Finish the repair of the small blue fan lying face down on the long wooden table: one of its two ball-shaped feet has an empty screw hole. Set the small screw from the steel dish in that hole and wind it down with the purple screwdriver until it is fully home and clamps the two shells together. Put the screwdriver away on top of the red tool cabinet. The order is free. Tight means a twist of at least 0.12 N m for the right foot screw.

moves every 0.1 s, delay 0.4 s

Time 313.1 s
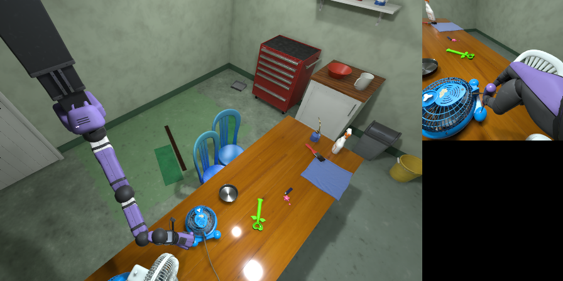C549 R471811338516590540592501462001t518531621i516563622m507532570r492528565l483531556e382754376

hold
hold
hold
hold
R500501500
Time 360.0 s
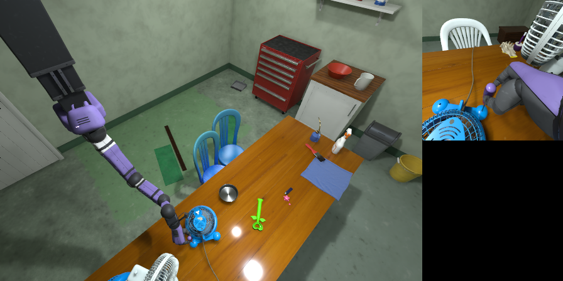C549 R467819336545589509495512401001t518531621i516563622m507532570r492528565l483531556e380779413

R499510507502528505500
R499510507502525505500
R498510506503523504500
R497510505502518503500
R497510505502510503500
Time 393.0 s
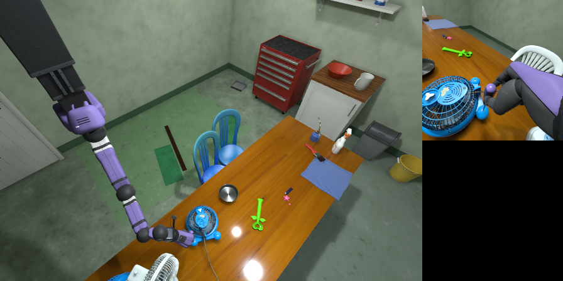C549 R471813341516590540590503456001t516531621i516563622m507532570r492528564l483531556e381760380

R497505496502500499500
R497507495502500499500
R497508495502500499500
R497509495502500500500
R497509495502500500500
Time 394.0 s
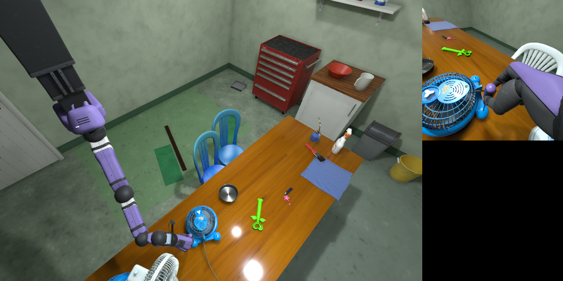C549 R469818337518588544590503456001t517531621i516563622m507532570r492528564l483531556e381755376

hold
R496510505501509502500
R494511504502519502500
R493511507502524502500
R495510506502526503500
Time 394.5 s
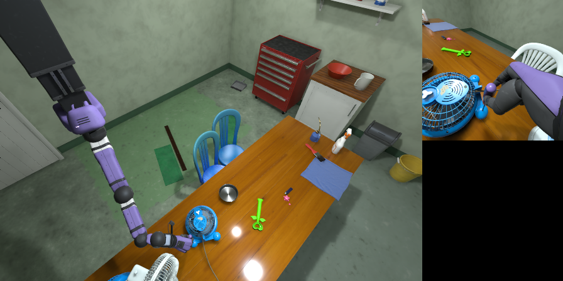C549 R468819337519588544590503456001t517531621i516563622m507532570r492528564l483531556e380756376

R496510507502527503500
R495511506502528503500
R495511506502528503500
R496510507503527504500
R497510508502526504500
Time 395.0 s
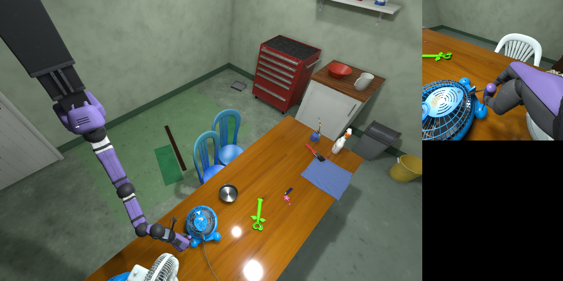C549 R468819336531588537568506427001t516531621i516563622m507532570r492528564l483531556e375770389

R497510507501525503500
R497510508501525503500
R497510506502524504500
R498510507502524504500
R498510506502526504500
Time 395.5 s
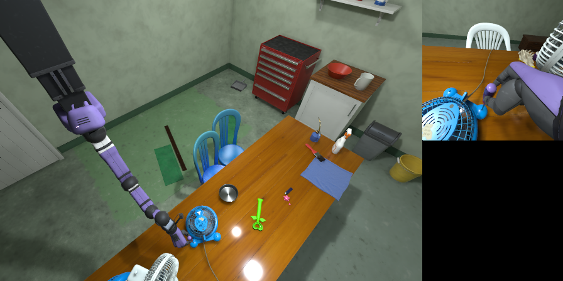C549 R467819336543588522527510404001t516531621i516563622m507532570r492528564l483531556e374780406

R499510507502527505500
R499510507502527505500
R499510507502528505500
R498510507502528505500
R499510507502527505500
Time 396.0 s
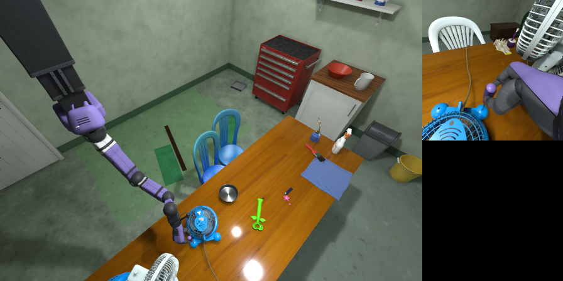C549 R467819336546589504483514402001t516531621i516563622m507532570r492528564l483531556e383778413

R498510506502525505500
R499510506502523504500
R497510506501517503500
R496510506501508503500
hold
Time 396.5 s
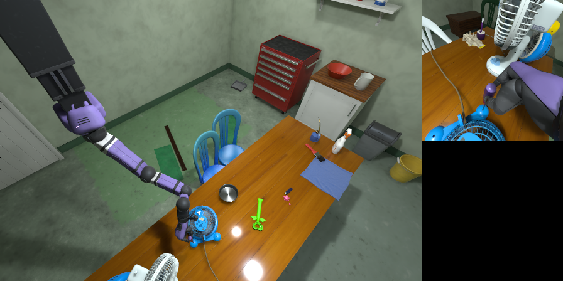C549 R467819337538591486439514422001t516531621i516563622m507532570r492528564l483531556e404763412

R496510504
hold
R497508502501498500500
R498504499501492500500
R499499499500489500500
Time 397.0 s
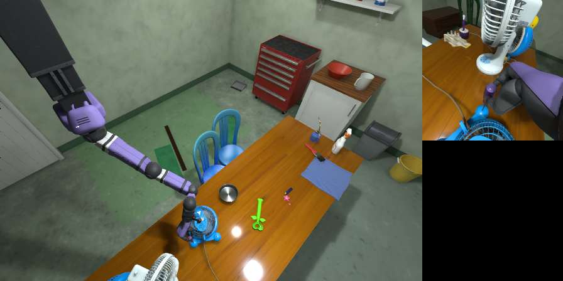C549 R467819337533592479425512435001t516531621i516563622m507532570r492528564l483531556e415749410

R501495502499490500500
R503492507497493501500
R505489509496497501500
R505488509497499501500
R502487504498497500500
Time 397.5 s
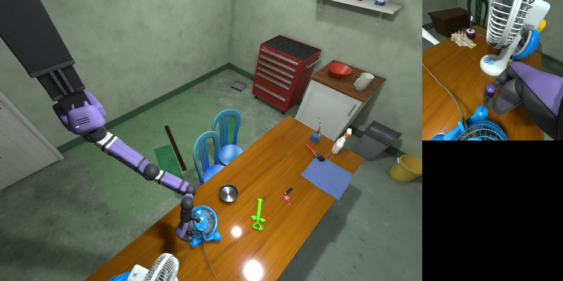C549 R467818337535592483433512427001t516531621i516563622m507532570r492528564l483531556e412754410

R501488500499490500500
R501494499499479500500
R502497500498470499500
R500499501498467499500
R500498499498471498500
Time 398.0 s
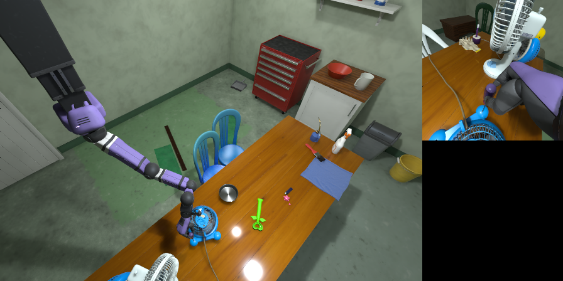C549 R469812340535592482439508422001t516531621i516563622m507532570r492528564l483531556e411757414

R501499499499477498500
R500500500500480499500
R500499499500480499500
R500499498500480498500
R500500499500480498500
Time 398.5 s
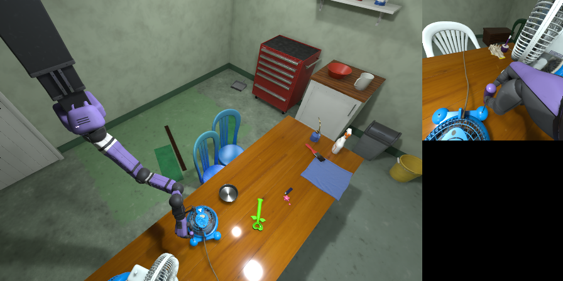C549 R470810340541591499484506402001t516531621i516563622m507532570r492528564l483531556e394772415

R500500500500481499500
R500500500500481499500
R500500500500481498500
R500500499501481498500
R501500499501481499500
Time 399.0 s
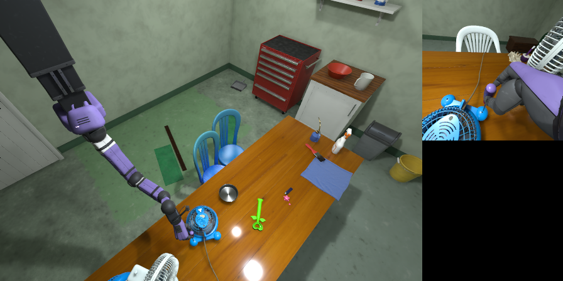C549 R470810340539591513519506402001t516531621i516563622m507532570r492528564l483531556e381779413

R501500499501481499500
R500501500501480499500
R501501499501476499500
R502501498501471499500
R502500498501469499500
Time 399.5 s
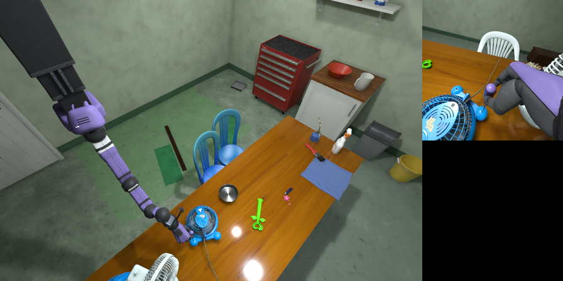C549 R470810340534591525551505414001t516531621i516563622m507532570r492528564l483531556e375778404

R501500499501472499500
R500500500501483499500
R500501500
R499503501
hold
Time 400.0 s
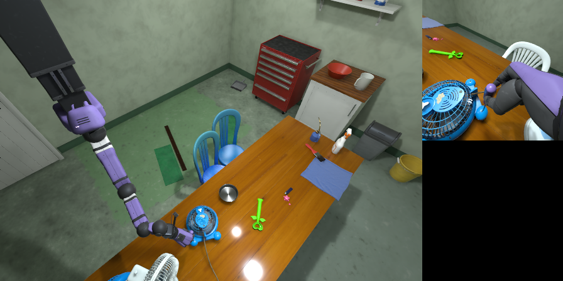C549 R471811340520591538585504447001t516531621i516563622m507532570r492528564l483531556e379766386

R500501500
hold
hold
hold
hold
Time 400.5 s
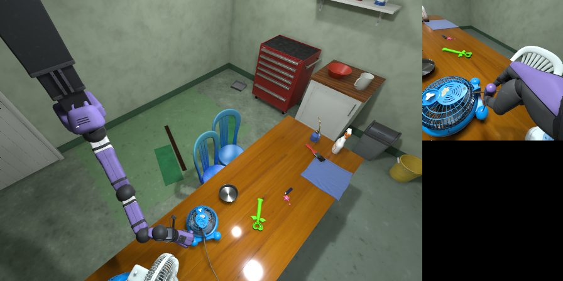C549 R470812340516590540590503456001t516531621i516563622m507532570r492528564l483531556e381759380

hold
R500500501
R500501502
R500502501
R500503500
hold
R500502500
R501503500
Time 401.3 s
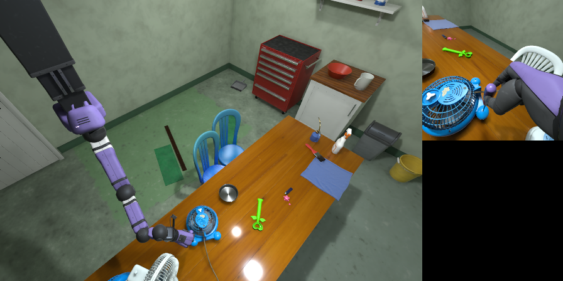C549 R470812341516590540590503456001t516531621i516563622m507532570r492528564l483531556e381760380

R500503500
R499503499
R498504497501500499500
R498505496502500499500
R497507495
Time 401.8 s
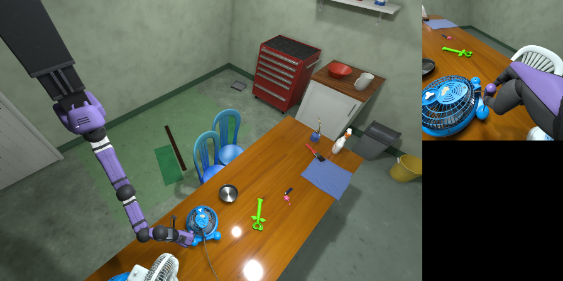C549 R470814341516590540590503456001t516531621i516563622m507532570r492528564l483531556e381760381

R497508495502500500500
R496509495502500499500
R497509495502500499500
R496510499
R496510502
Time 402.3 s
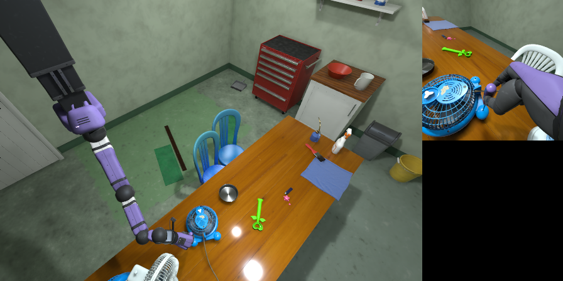C549 R469816339517589542590503456001t516531621i516563622m507532570r492528564l483531556e381759379

hold
R497509504
hold
hold
hold
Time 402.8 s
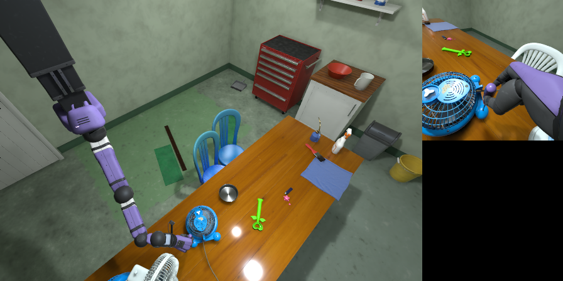C549 R468819337519588544590503456001t516531621i516563622m507532570r492528564l483531556e380756376

hold
hold
R496509504501510502500
R494510504502520502500
R493510506503525502500
R495510505502527503500
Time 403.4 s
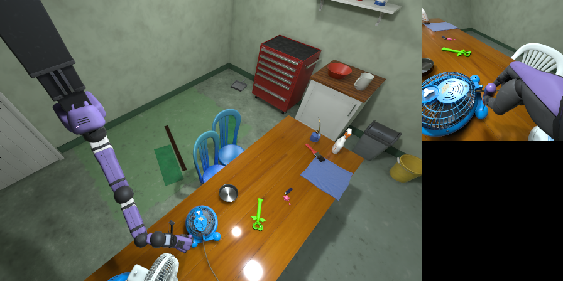C549 R468819337519588543590502456001t517531621i516563622m507532570r492528564l483531556e380756376

R496510506502527503500
R496510507503527503500
R496510506502528503500
R497509507502528504500
R497509508502526504500
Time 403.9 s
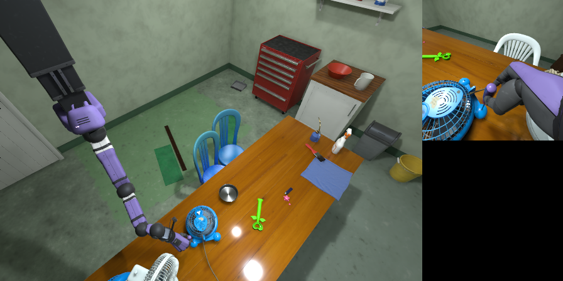C549 R467819336532588536567506426001t516531621i516563622m507532570r492528564l483531556e375771390

R497509506502525504500
R497509507501524503500
R498509507501524503500
R498509506501525504500
R499509506502526505500
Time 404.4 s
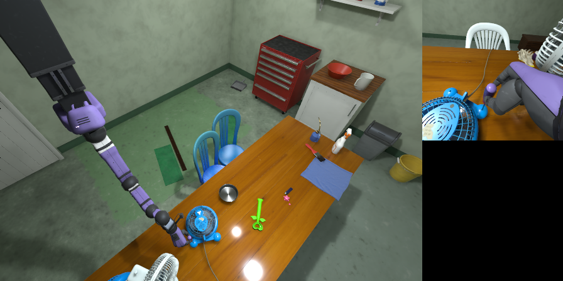C549 R467819336543588521526511404001t516531621i516563622m507532570r492528564l483531556e373780407

R499509507502527505500
R499509506502527504500
R499509507502527504500
R499509506502528505500
R499509506502527505500
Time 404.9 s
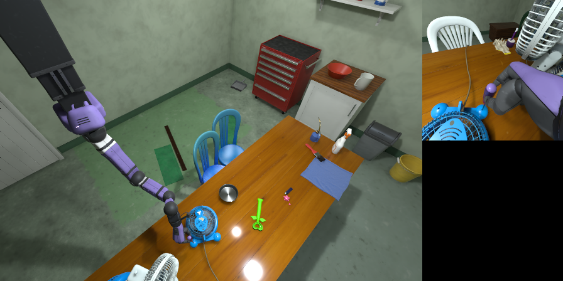C549 R467819336545589504482513403001t516531621i516563622m507532570r492528564l483531556e384778414

R499509506502525505500
R498509506502523504500
R497509506501516503500
hold
R495509504501502502500
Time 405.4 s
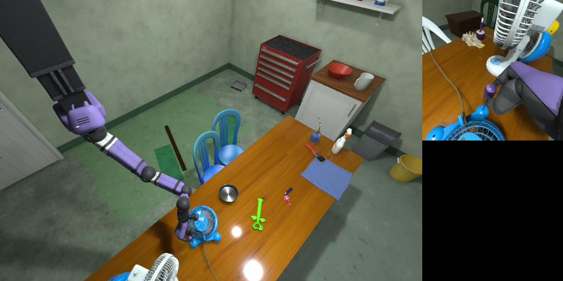C549 R467819337538591486438514422001t516531621i516563622m507532570r492528564l483531556e404763412

hold
hold
R497509503
R499505500501495500500
R500501498501489500500
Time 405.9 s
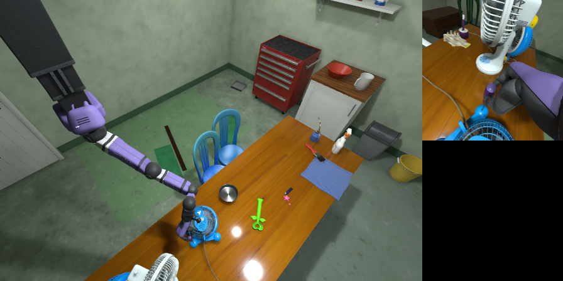C549 R467819337533592479425512435001t516531621i516563622m507532570r492528564l483531556e415750410

R499496500499489500500
R502493504498492500500
R504490509496495501500
R505489509496498501500
R504487507497498501500
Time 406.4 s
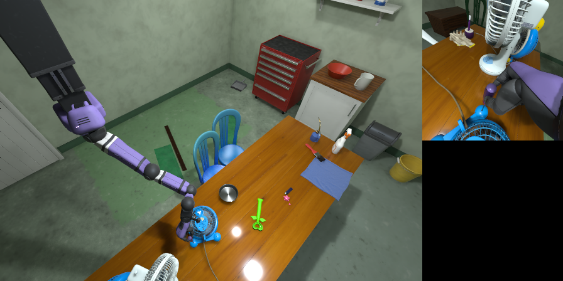C549 R467818337535592483431513428001t516531621i516563622m507532570r492528564l483531556e412753410

R502486502498495500500
R502490500499484500500
R501497499499474500500
R500499499498468499500
R501498500498469498500
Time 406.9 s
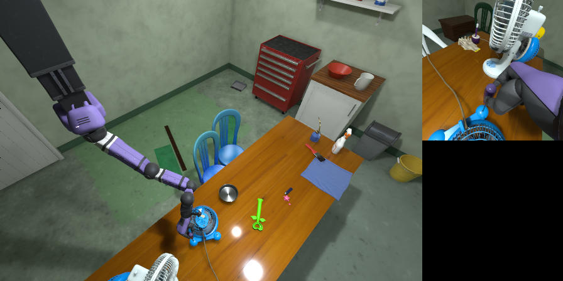C549 R469812340535592481437508423001t516531621i516563622m507532570r492528564l483531556e411757414

R500498500499474498500
R501499500500478499500
R501499499500480499500
R500500499500480498500
R499500499500480498500
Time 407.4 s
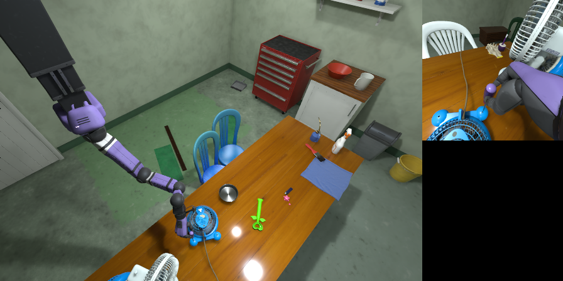C549 R470811340541591497479506402001t516531621i516563622m507532570r492528564l483531556e396771415

R499500500500480499500
R501499500500481499500
R500500500500481499500
R500500500500481498500
R500500499501481498500
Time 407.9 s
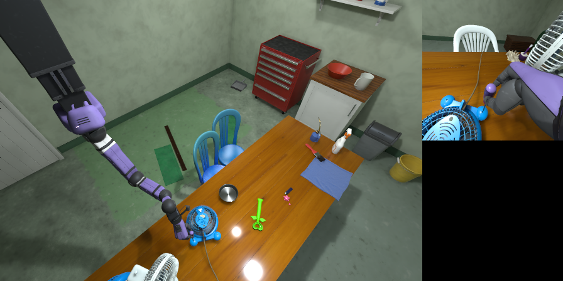C549 R470810340540591512516506401001t516531621i516563622m507532570r492528564l483531556e382779414

R501500499501481499500
R501500499501481499500
R501501500501478499500
R501501499501473499500
R501500498501470499500
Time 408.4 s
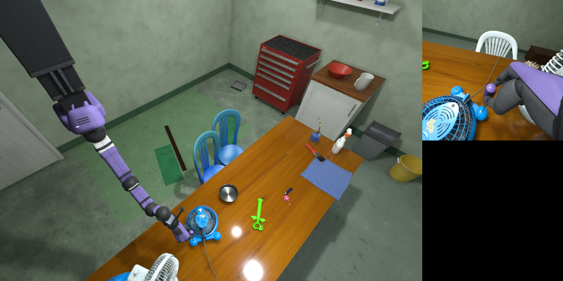C549 R470810340535591524548505413001t516531621i516563622m507532570r492528564l483531556e375779405

R502500498501469499500
R501500499501477499500
R500500500
R499503502
R500503501
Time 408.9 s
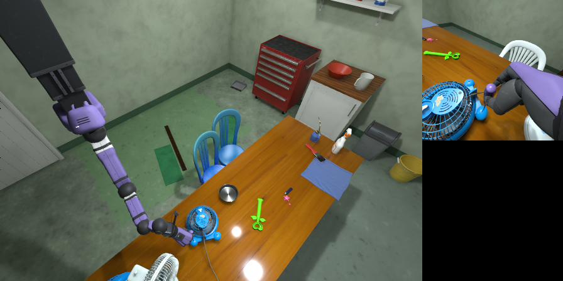C549 R470811341522591537582504443001t516531621i516563622m507532570r492528564l483531556e378768389

hold
hold
hold
hold
hold
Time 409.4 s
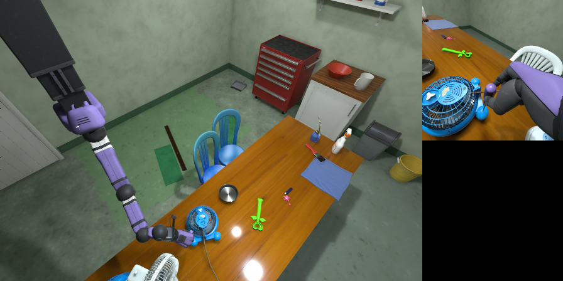C549 R470812341517590540589503455001t516531621i516563622m507532570r492528564l483531556e381760380

R500500501
R499500502
R499502502500499500500
R500503500
R500503499
R500503500
R500503500
R500503500
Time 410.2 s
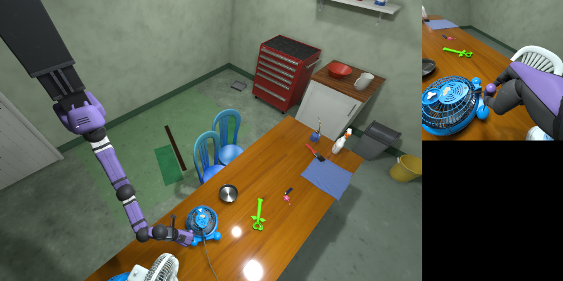C549 R470812341516590540590503456001t516531621i516563622m507532570r492528564l483531556e380760381

R500503499
R499504499
R498504497501500499500
R497506497502500499500
R497507495
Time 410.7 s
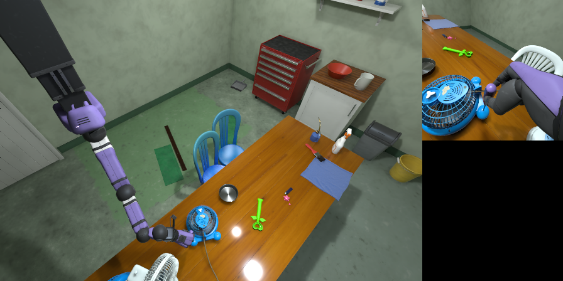C549 R470814341516590540590503456001t516531621i516563622m507532570r492528564l483531556e381760381

R497507495502500499500
R497509494502500499500
R497509495502501499500
R497509499
R495512503
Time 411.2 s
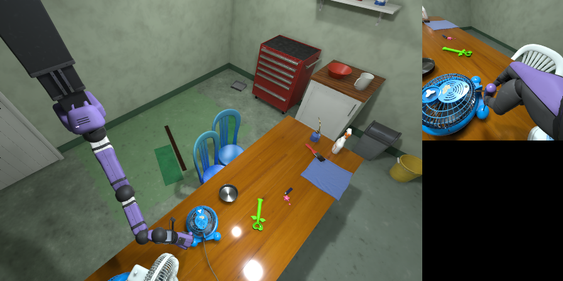C549 R469816339517589542590503456001t516531621i516563622m507532570r492528564l483531556e380759379

R496512505
R497509504
hold
hold
hold
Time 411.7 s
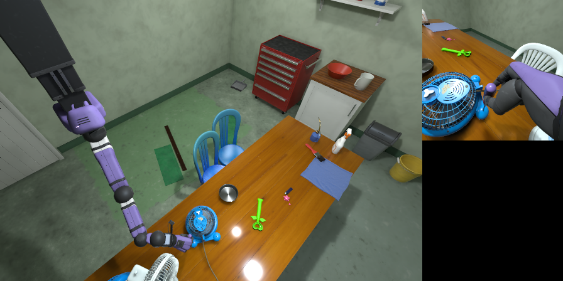C549 R468819337519588543590502456001t516531621i516563622m507532570r492528564l483531556e380757377

R496510504502509502500
R494510504502519503500
R493510506502525503500
R495510506502527503500
R496510506503527503500
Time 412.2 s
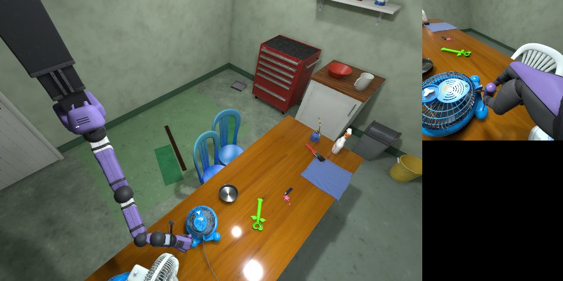C549 R468819337520588543589502454001t517531621i516563622m507532570r492528564l483531556e380757377

R496510507503527503500
R496510506502528503500
R496510507502528503500
R497509507502526504500
R497509507501525504500
